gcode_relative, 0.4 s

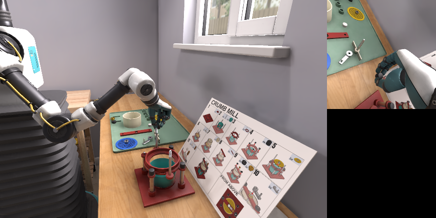R 555 -281 159, 0 0 -100, 80 60 0, 10, tips 16 34 124, 24 58 125, 6 60 125, -10 41 57, -22 41 52. Base. Camera 365 -925 490, 29 89 -36, 95 -31 1

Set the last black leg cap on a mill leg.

G91 G1 X-50.3 Y-61.7 Z44.4 A-0.2 B-0.3 C13.7 S0.0
M100 (ring) -0.9 1.4 -1.1
M100 (little) -0.5 1.6 -1.6
